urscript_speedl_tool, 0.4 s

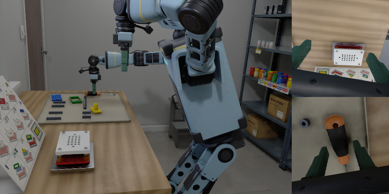R -325 456 1762, 1 100 0, -20 1 98, 49. L -69 154 994, 0 100 0, 3 0 -100, 110. Base. Camera 491, 1 26 96, 100 -5 0

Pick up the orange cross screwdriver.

speedl(in_tool([0.000, 0.000, 0.037, 0.00, 0.00, 0.00]), a=5) # right
rq_move(141) # right
speedl(in_tool([0.000, 0.000, 0.000, 0.00, 0.00, 0.00]), a=5) # left
rq_move(0) # left
set_base([0.000, 0.000, 0.000])
